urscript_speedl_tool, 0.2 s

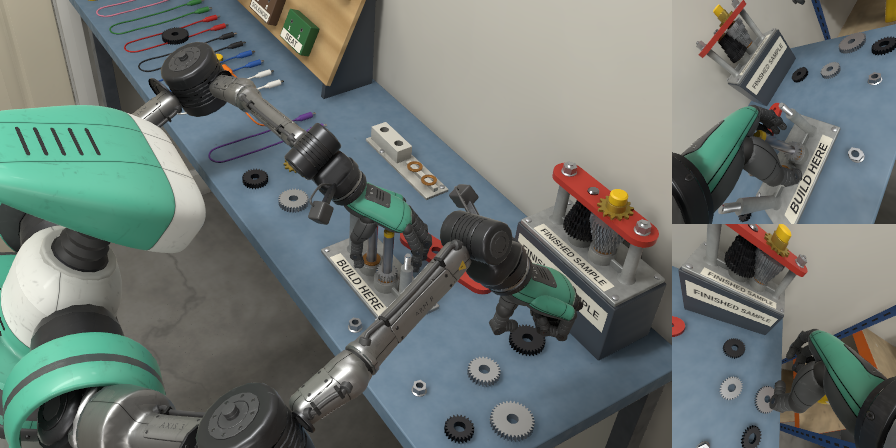R 259 867 750, -1 100 0, 98 1 18, 24, tips 17 20 107, 16 74 107, 6 44 74, -10 40 66, -21 39 60. L 84 940 948, 5 100 -2, -100 5 8, 69, tips 15 -4 124, 21 -88 126, 4 -89 125, -12 -89 121, -28 -90 109. Base. Camera 1001, 0 67 74, 100 -1 0

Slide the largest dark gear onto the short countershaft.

speedl(in_tool([0.000, 0.000, 0.000, 0.00, 0.00, 0.00]), a=5) # right
rq_move(191) # right
set_thumb([0.000, 0.000, 0.000]) # right
set_index([0.000, 0.000, 0.000]) # right
set_middle([0.000, 0.000, 0.000]) # right
set_ring([0.000, 0.000, 0.000]) # right
set_little([0.000, 0.000, 0.000]) # right
speedl(in_tool([0.001, -0.007, -0.188, 0.00, 0.00, 0.00]), a=5) # left
rq_move(73) # left
set_thumb([0.000, 0.000, 0.000]) # left
set_index([0.000, 0.000, 0.000]) # left
set_middle([0.000, 0.000, 0.000]) # left
set_ring([0.000, 0.000, 0.000]) # left
set_little([0.000, 0.000, 0.000]) # left
set_base([0.000, 0.000, 0.00])
